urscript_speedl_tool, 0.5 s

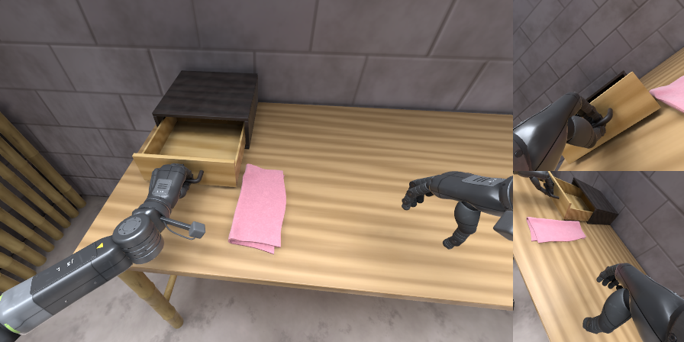R 311 394 244, 0 100 0, -39 0 92, 73, tips 15 3 124, 21 90 125, 4 91 125, -12 91 122, -27 91 109. L -184 492 433, 7 73 68, -8 68 -72, 0, tips 15 -41 123, 20 -50 125, 4 -47 122, -12 -49 121, -28 -56 110. Base. Head 6 43. Camera 556, 0 73 69, 100 1 0

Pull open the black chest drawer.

speedl(in_tool([0.000, 0.000, 0.000, 0.00, 0.00, 0.00]), a=5) # right
rq_move(62) # right
set_thumb([0.000, 0.000, 0.000]) # right
set_index([0.000, 0.000, 0.000]) # right
set_middle([0.000, 0.000, 0.000]) # right
set_ring([0.000, 0.000, 0.000]) # right
set_little([0.000, 0.000, 0.000]) # right
speedl(in_tool([0.001, 0.011, -0.010, 0.00, 0.00, 0.00]), a=5) # left
rq_move(255) # left
set_thumb([0.000, 0.002, 0.002]) # left
set_index([0.000, 0.000, 0.000]) # left
set_middle([0.000, 0.000, 0.000]) # left
set_ring([0.000, 0.000, 0.000]) # left
set_little([-0.002, -0.002, -0.001]) # left
set_base([0.000, 0.000, 0.000])
set_head([0.00, 0.00])
